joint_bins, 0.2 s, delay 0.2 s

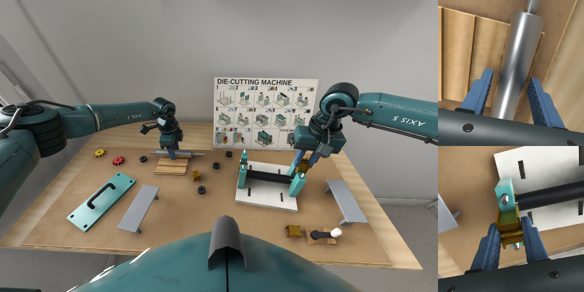R joints 91 55 -96 109 -90 86 62, 434 -242 153, -1 0 -100, 14 99 0, 27. L joints 83 28 -105 64 -88 71 -53, 568 204 39, -1 1 -100, 100 -1 -1, 46. Torso joints 459. Base. Camera 111 3 539, 71 2 -71, 3 -100 0

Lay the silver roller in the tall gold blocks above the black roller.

124 127 126 127 124 124 128 0 128 127 128 127 128 128 126 13 128 128 128 128
